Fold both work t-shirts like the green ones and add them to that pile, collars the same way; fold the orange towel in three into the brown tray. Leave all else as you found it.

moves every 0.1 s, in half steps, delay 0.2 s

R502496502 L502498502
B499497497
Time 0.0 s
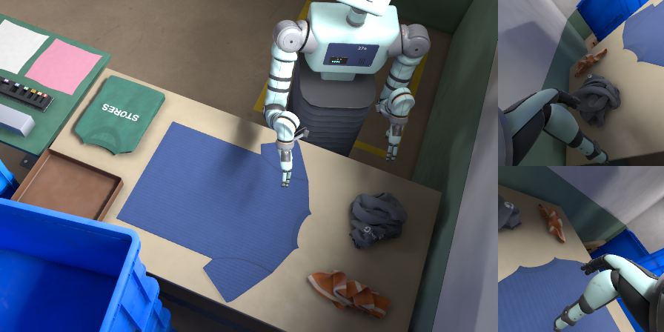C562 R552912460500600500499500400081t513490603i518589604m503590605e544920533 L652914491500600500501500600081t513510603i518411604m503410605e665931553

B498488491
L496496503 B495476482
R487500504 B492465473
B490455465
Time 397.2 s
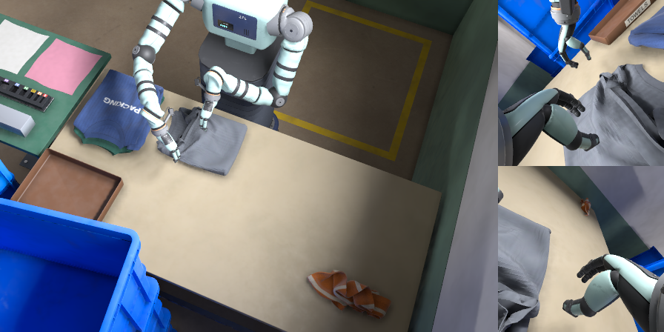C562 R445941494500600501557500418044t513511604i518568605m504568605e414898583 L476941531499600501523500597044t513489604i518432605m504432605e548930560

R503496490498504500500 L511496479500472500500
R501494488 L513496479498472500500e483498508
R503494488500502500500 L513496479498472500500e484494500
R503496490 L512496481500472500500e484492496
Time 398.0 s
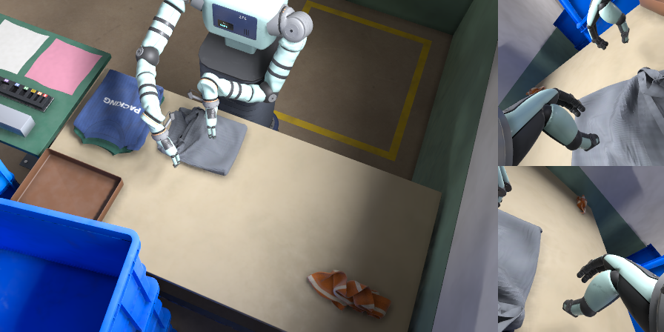C562 R445940488500600500554500416044t513511604i518568605m504568605e418896579 L481940521500600501479499598044t513489604i518432605m504432605e540930565

R502496496500502500500 L507496489500486500500e490496497
R502496496 L507496491500488500500e492494497
R502496496 L507496495498488500500e495494495
L504496497498492500500
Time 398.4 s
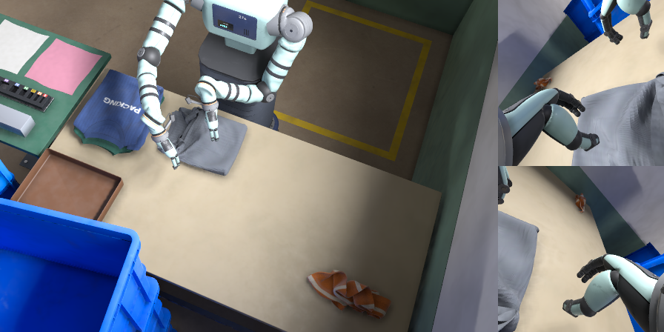C562 R445940487500600500553500415044t513511604i518568605m504568605e420895577 L483940518500600501466499594044t513489604i518432605m504432605e537929565

L502496498500496500500
R502496502
hold
hold
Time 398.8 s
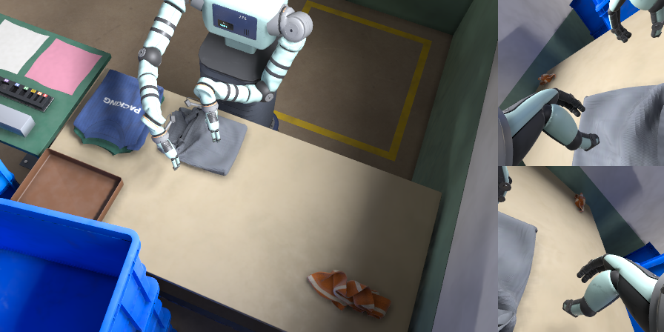C562 R445940486500600500553500415044t513511604i518568605m504568605e421894576 L483940517500600500460500592044t513489604i518432605m504432605e536929565

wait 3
R502496502
hold
hold
B499499503
B497494513
B495488527
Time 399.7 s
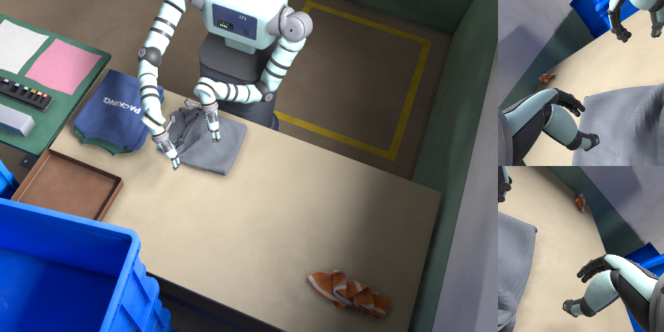C562 R445940486500600500553500415044t513511604i518568605m504568605e421894576 L483940517500600500460500592044t513489604i518432605m504432605e536928565

B493482540
B491477551
B489472560
B488469567
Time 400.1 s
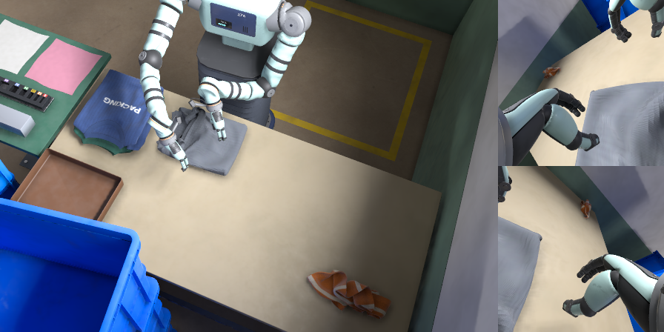C562 R455940484499600500561501421044t513511604i518568605m504568605e421894573 L490940519500600500452500587044t513489604i518432605m504432605e537929571

B488467571
R500496502 L500498500 B488467573
B488468570
B489470565
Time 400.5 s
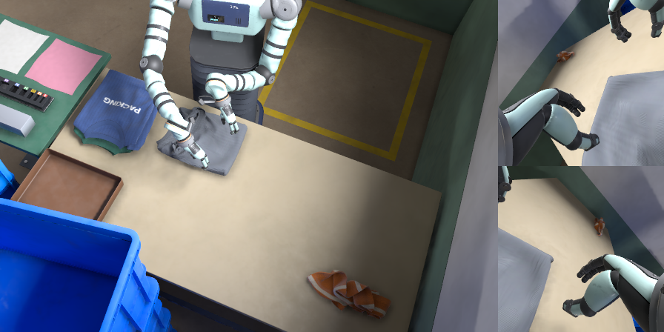C562 R476940486500600500578500437044t513511604i518568605m504568605e424894563 L502940528500600500432500574044t513489604i518432605m504432605e536928590

B490474558
B491479548
B493484536
B496490522
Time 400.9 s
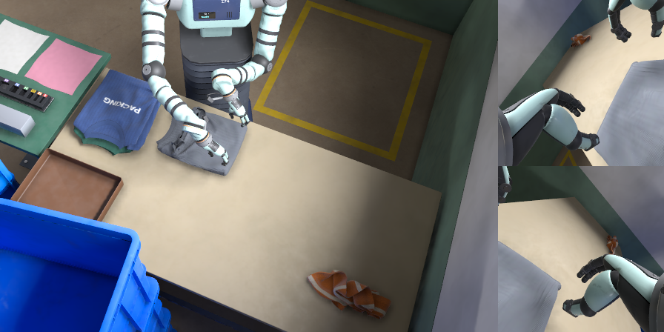C562 R491940490500600500587500451044t513511604i518568605m504568605e426894558 L509940535500600500421500561044t513489604i518432605m504432605e533928601

B498496509
hold
hold
hold
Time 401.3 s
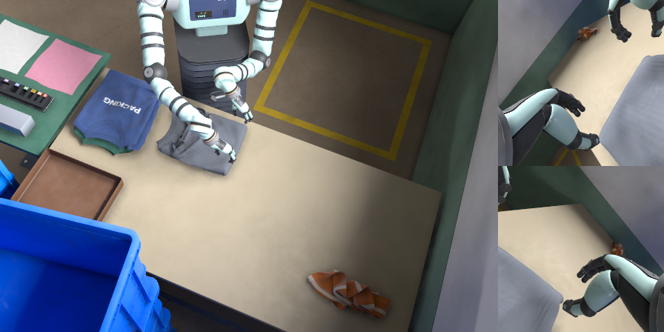C562 R496940492500600500590500456044t513511604i518568605m504568605e428894556 L512940538500600500418500557044t513489604i518432605m504432605e532928607

hold
hold
R500508504 L500510502
R500524502 L502524502500498500500e529498492
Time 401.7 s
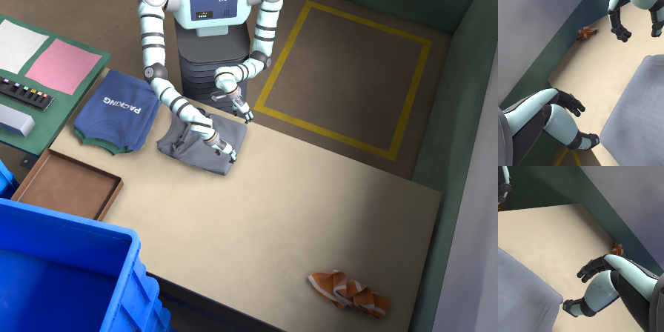C562 R496940492500600500590500456044t513511604i518568605m504568605e428894556 L512940538500600500418500557044t513489604i518432605m504432605e532928607

R502538502 L504536502e535498492
R504546502 L504546500500498500500
R500550502 L504550502500496500500
R500550504 L502550502
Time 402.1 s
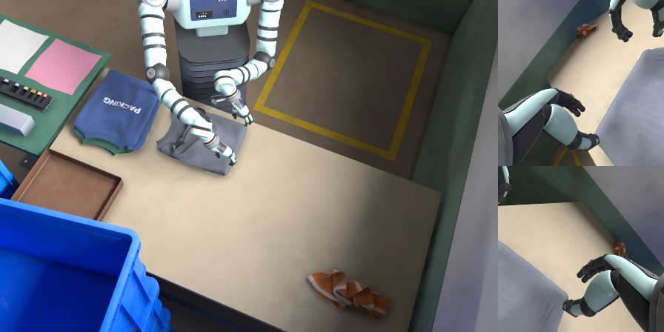C562 R496947492500600500590500456044t513511604i518568605m504568605e430896557 L512947538500600500417500556044t513489604i518432605m504432605e536928606

R500550504 L502550502498498502500
R500548502 L502548502498498502500e527494491
R500538504 L502540502500498500500e517494490
R500526504 L502528502500498500500e509494493
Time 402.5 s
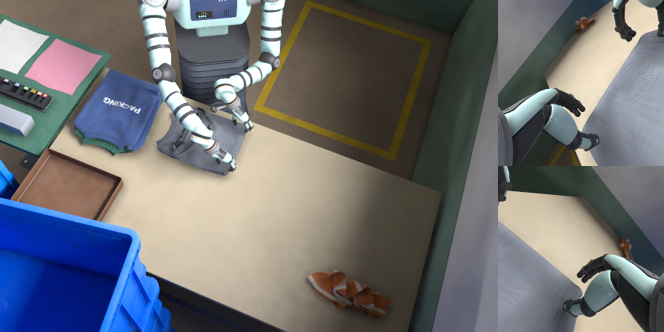C562 R496959491500600500590500456044t513511604i518568605m504568605e435898559 L513959538500600500416501554044t513489604i518432605m504432605e542928606

R500512504 L500512502
hold
hold
hold
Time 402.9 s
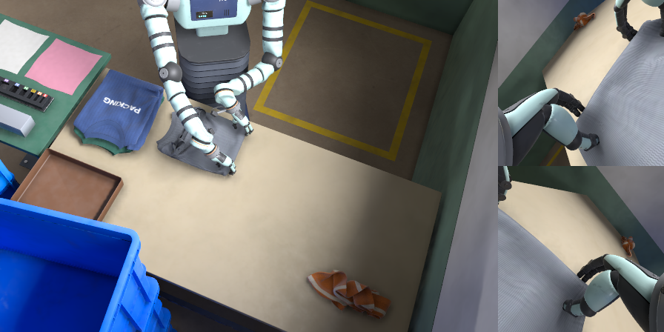C562 R496964491500600500590500456044t513511604i518568605m504568605e442897560 L513964538501600500415501553044t513489604i518432605m504432605e545927605

Rt500500501
hold
L500498502
R498498504 L500500502
R498500504 L500502502
L500504502t500500501
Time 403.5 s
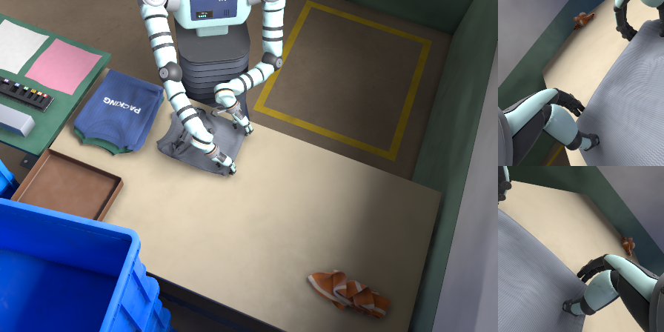C562 R496964491500600500590500456044t513511605i518568605m504568605e442897560 L513964538500600500415501553044t513489604i518432605m504432605e545927605

R499498506 L500504502
R499500506 L502502502
L502502502
L500502502
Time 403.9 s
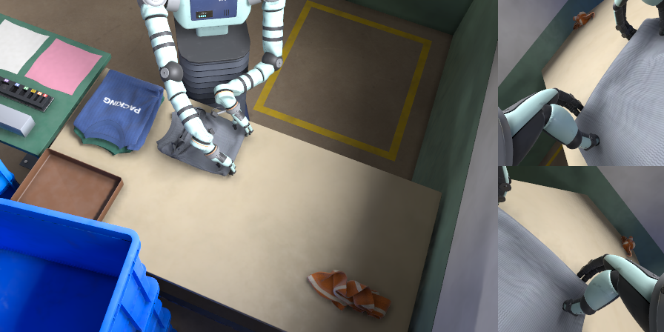C562 R496965491500600500590500456044t512511605i518568605m504568605e443897560 L513966538500600500415501553045t513489605i518432605m504432605e545927605

R500498504
R500500504 Lt499499499
Rt501499499 L500502502
R498500504
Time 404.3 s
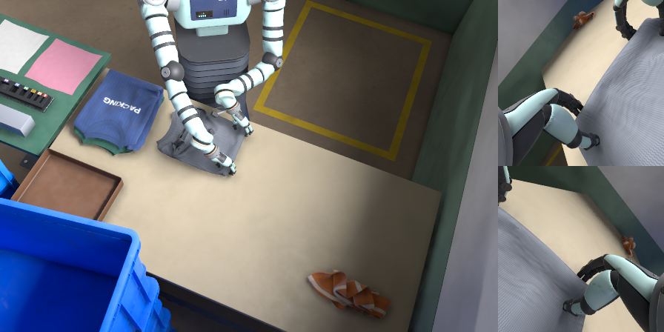C562 R496965491500600500590500456044t512511605i518568605m504568605e444896560 L513966538500600500415500553044t513489605i518432605m504432605e545927605

hold
R500498504
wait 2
Rt501498501
Rt501504501i500495500m500495500 Lt500495500i500505500m500505500
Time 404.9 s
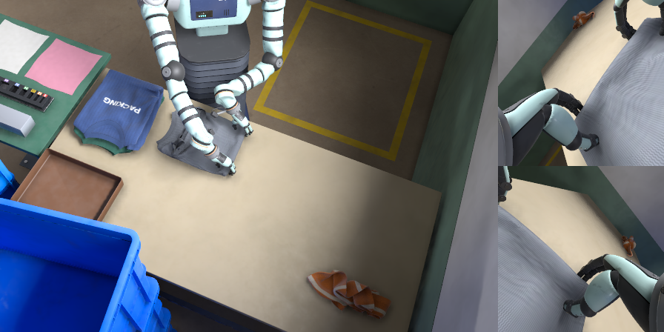C562 R496966491499600500590501456044t512511604i518568605m504568605e444896560 L513966538500600500415500553044t512489604i518432605m504432605e545927605

hold
Rt500505500 L502502502i500505500m500505500
Ri500496500m500495500 Lt500495500i500505500m500505500
Rt500505500i500496500m500495500 Li500505500m500505500
R501500504i500496500 Li500505500m500505500
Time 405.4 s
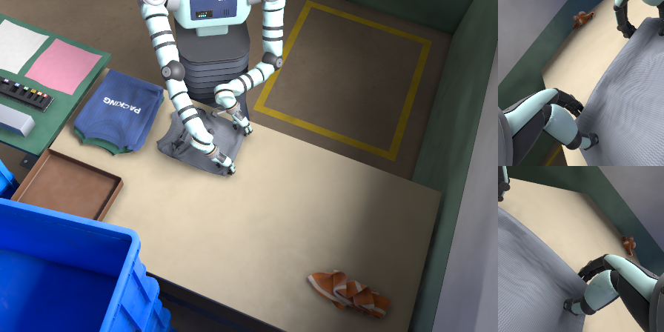C562 R496965491499600500590501456037t512513605i518563605m504563605e444896560 L513966538500600500415500553038t513487604i518437605m504437605e545927605

Rt501505500i500496500m500495500 Lt500495500i500505500m500505500
Rt501505500i500496500m500495500 L502504502i500505500m500505500
R500502502t501506500i500496500m500495500 Lt500495500i500505500m500506500
Ri500496500m500495500 L502502502t500494500i500505500m500506500
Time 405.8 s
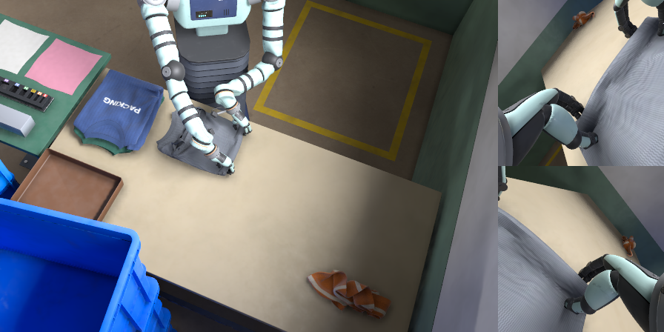C562 R496966491499600500590501456031t512515605i517558605m504558605e445896560 L513966538500600500415500553031t512486604i518443605m504443606e545927605

R501500504t500502500i500496501m500495500 Li500505500m500506500
Rm500495500 Lt500494500i500506500m500506500
Ri500495500m500494500 Lt500498500i500506500m500506500
R500502504i500493500m500494500 Li500506500m500506500
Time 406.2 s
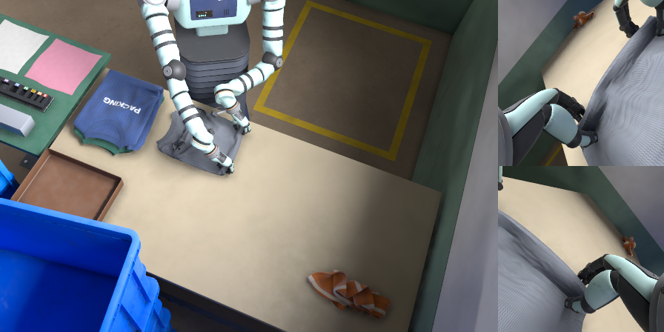C562 R496965491499600500590501456025t512515605i517554606m504552606e445895560 L513966538500600500415500553023t513485605i518448606m504450606e545927605

Ri500493499m500494499 Li500507499m500507499
Ri500493499m500493499 Li500508499m500507499
R498502504i500493499m500493499 Li500507499m500507499
Li500506499m500506499
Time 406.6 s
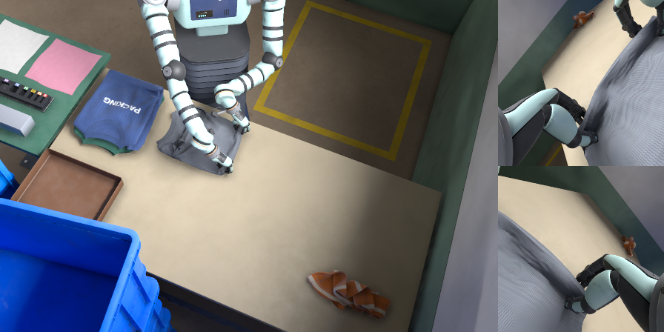C562 R497966491499600500590501456021t512515605i518548606m504548606e445895560 L513966538500600500415500553019t513486605i518453606m504455606e545927605

Ri500494499m500494499 Lt500494500m500502499
Ri500494498m500494499 Lt501482497i499509497m500505497
L500502502t502471492i498515493m501509495
Rt502516497i499493497m500496497 Lt503463487i497520489m501512493
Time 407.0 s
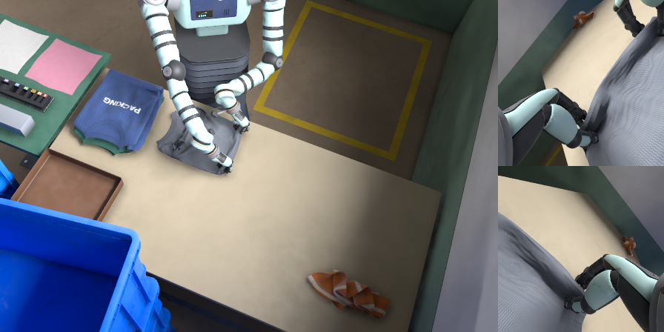C562 R496966491499600500590501456016t512515605i518543606m503542606e445895560 L513966538500600500415500553015t513486605i518458605m503459606e545927605

R498504504t503528493i498487494m501493495 Li497519489m502511494
Rt504536488i498482491m501491494
R500502504m501491495
Ri498484491m500490495 Li497519489
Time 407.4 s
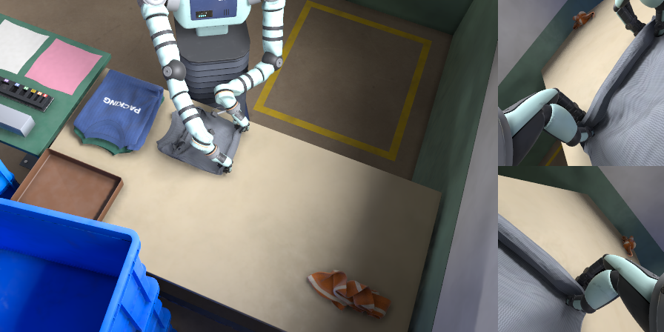C562 R496966491499600500590501456007t512520604i518538604m504540605e446895560 L513966538500600500415500553003t512477604i517461604m503461606e545927605

Rt504531487i498482490m501489494 L502504500t504470488
R498500504t504532487m501488494
hold
R498502504t504533487i497481489
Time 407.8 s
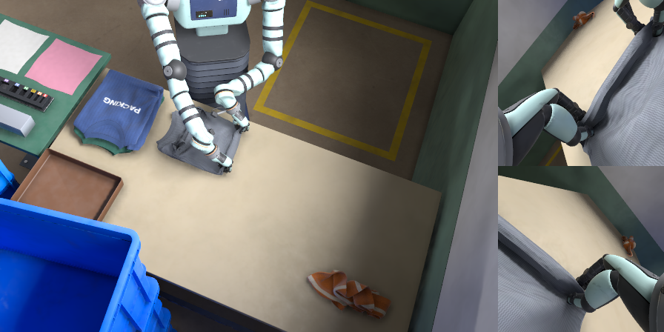C562 R497966491499600500590501456005t512521604i517539604m503540605e446894560 L513966538500600500415500553003t512477604i518461605m503461606e545927604

L502502502
R498504504
Rt504534486
R498502504
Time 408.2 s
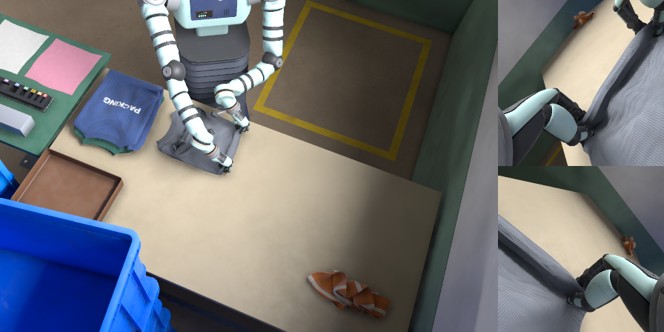C562 R496966491500600500590500456005t512521604i518538604m503539606e445895560 L513966538500600500415500553003t512476604i518461605m503460606e545927605

hold
L500504502
hold
R498502504
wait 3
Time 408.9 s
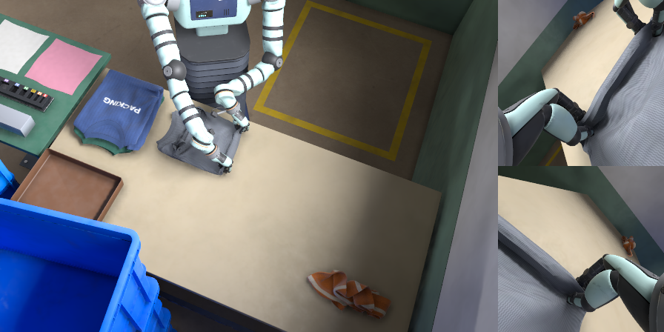C562 R497966491500600500590500456005t512521604i518538604m503539606e446895560 L513966538500600500415500553003t512476604i518461605m503460606e545927605

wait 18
R498494502498500498500 L502494502
R498484502 L502484502500502498500
R498474502499502496500 L500476500498504498500
R498468504499504496500 L500468502498506498500
R500460504499504496500 L500460504497506496500
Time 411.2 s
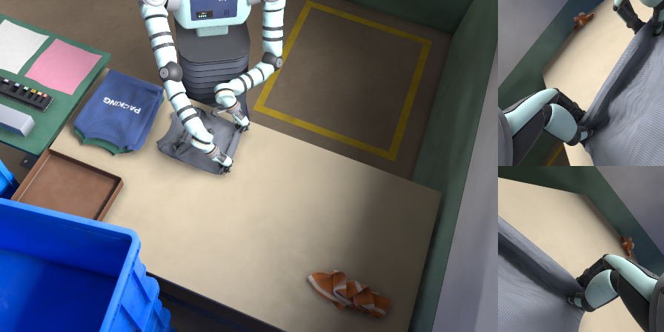C562 R497964491500600499590499456004t512522604i518538604m503539606e442897560 L513964538501600500416501554003t512476604i518461605m503460606e545928605

R500454504497502496500 L500456502497506496500
R498448502497504496500 L502452500497506496500
R500444500499504494500 L502446500497506496500e495496493
R500440500497504494500 L502440498497508494500e495496491
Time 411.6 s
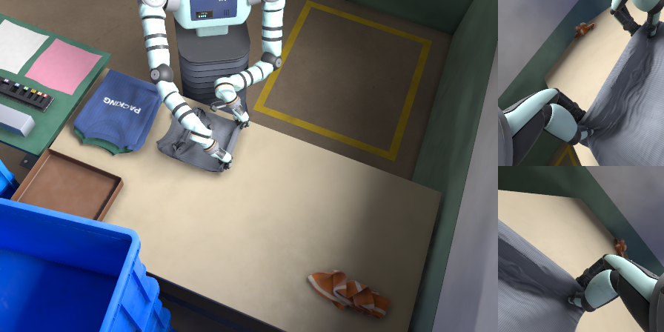C562 R497955491503600497588496453004t512522604i518538604m503539606e433900560 L513955538503600497419504558003t513476604i518461605m503460606e544928606

R498436500497506494500 L504434497497510494500e491496491
R496432500497508494500 L506432499497512494500e491494491
R496428500495510491500 L506430499495512493500
R496428500495510493500 L507430495493512495500
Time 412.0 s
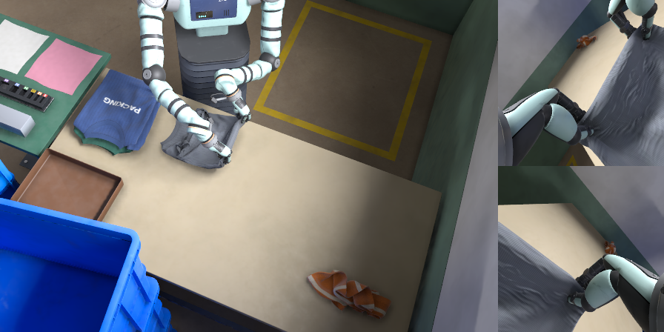C562 R496940490508599495585490449004t511522604i518538604m503539606e424898558 L515940537507600494424509564003t513476604i518461605m503460606e541928604

R496430498497510494500 L509430493493512495500
R497430496495512493500 L513430494495512493500e486492486
R496430498495512493500 L513430492495512493500e481492488
R494430499495510493500 L513430492493510493500e484488484
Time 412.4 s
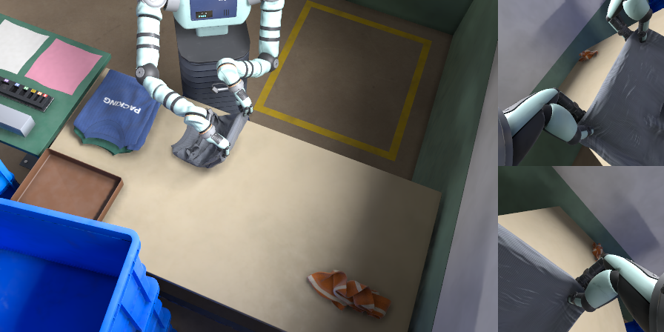C562 R496927489513599491581484443004t511522604i518538604m503539606e420896557 L516927535510599489430515570002t513475604i518461605m503460606e540926602

R494428499495510493500 L513430492493510493500e491484479
R496428500497512494500 L515430492493512495500e495480475
R496428501495512493500 L515430492495512495500e499478472
R496430503495512493500 L513430492495512493500
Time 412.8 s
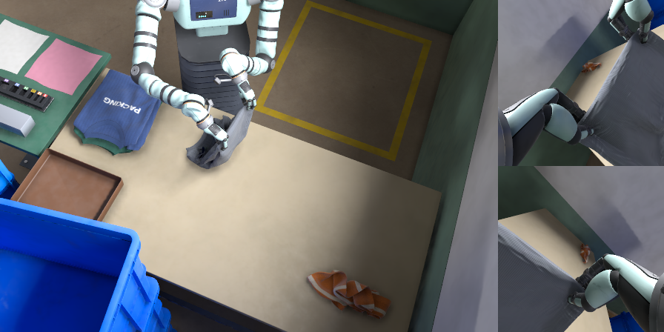C562 R494910488517597485574477436004t511522604i518538604m503540606e415891554 L520910532513598483438522575002t513475604i518460605m503460606e535923598

R496430503495512493500 L513430492493514493500
R493428505495514495500 L515426492493514495500
R493426511495518495500 L517426492492514497500
R488424515495518495500 L517426492492514497500
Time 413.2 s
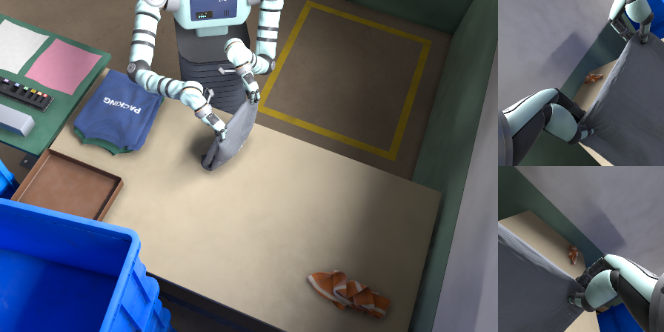C562 R493897488520596480567472431004t511522604i518538604m503540606e413887553 L522897529515596478446527580002t513475604i518460605m503460606e535919593

R486426516495516495500 L517426490493514495500
R484428518495516495500 L515426490493514495500
R482432518494518497500 L513430490492514497500
R481436520492518497500 L511436491492514497500
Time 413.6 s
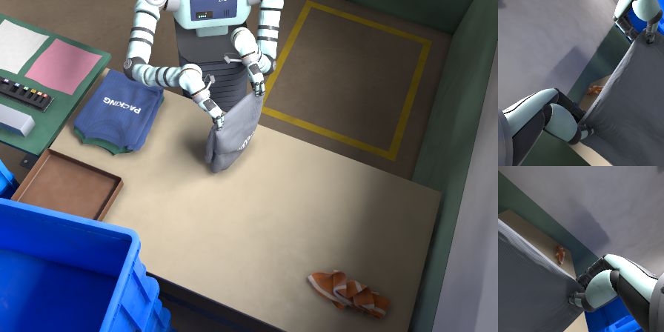C562 R491881491520594473556467424004t510522604i518538604m503540606e411881552 L526881526515595472455532583002t514475604i518460605m503460606e535911586

R479442522493520495500 L509442489492516497500
R479448526495522495500 L506450487490518497500
R478456528494524497500 L502456484490518497500
R478462530494524499500 L502460484492518497500e556464485
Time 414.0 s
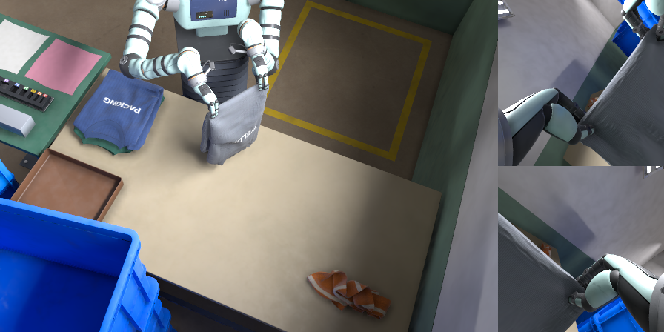C562 R486868494519592466543461419004t510522604i518538604m503540606e409876551 L528868523514593465466537586002t514475604i518460605m503460606e537903580

R478466532494522499500 L500466482492516499500e566462488
R478470530494520499500 L498472484494514499500e563464492
R480476528496518500500 L498478484494514499500e557466495
R483480526496514500500 L498480486494512499500e547474498
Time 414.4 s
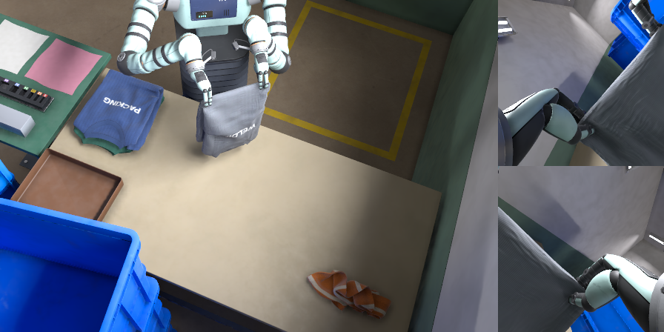C562 R481860500514590458528456415004t509523604i518538604m503540606e407872551 L528860518511590458478543588002t514475604i518460605m503460606e548895576

R483484524496512500500 L497484488496510500500e532480498
R486486518498512500500 L497488490498508500500
R488488515498510500500 L497490494498508502500
R495492511 L498494498498504502500
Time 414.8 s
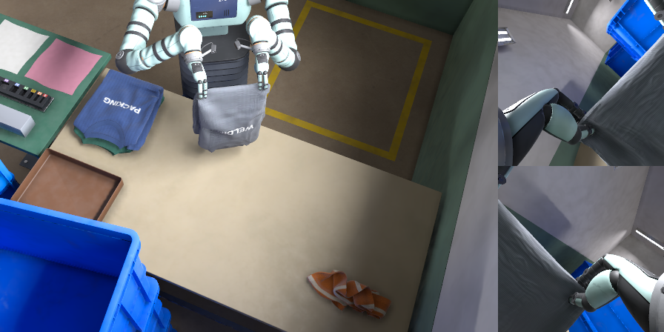C562 R477857505510588454518453413004t509523604i518538604m503540606e406870551 L527856514508589455486546588002t514475604i518460605m503460606e557889575

hold
hold
hold
hold
hold
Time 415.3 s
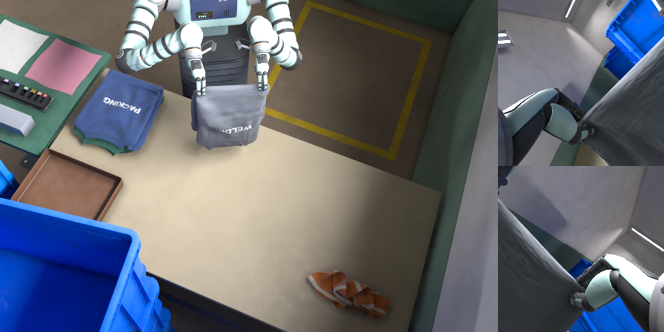C562 R476856506509588453515453413004t509523604i518538604m503540606e406869550 L527856513507588454488547588002t514475604i518460605m503460606e558888575

hold
hold
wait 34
B499498497
B495491487
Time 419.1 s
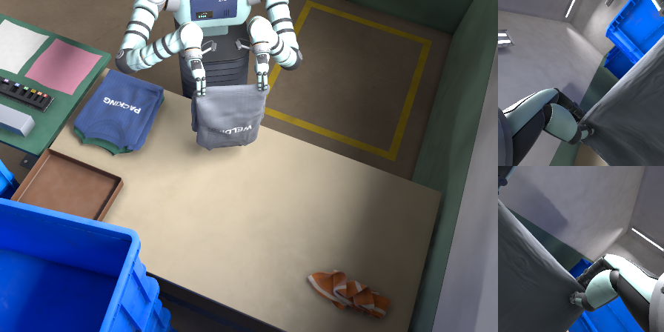C562 R476856506509588454515453413004t510523604i518539604m503540607e406869550 L527856513507589454487547588002t514475604i518460605m503460606e558888575

R496496503 B489482473
B483474459
B479466448
B475460439
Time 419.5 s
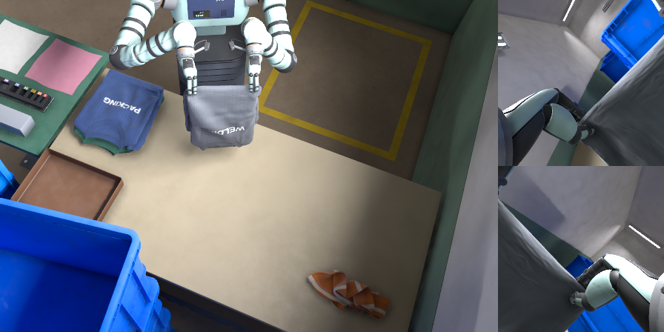C562 R464856508505588453510453412004t509523604i518539604m503540607e398869555 L515856512503589454492546588002t514475604i518460605m503460606e551888573

B471456432
B469454428
B470454428
B471456431
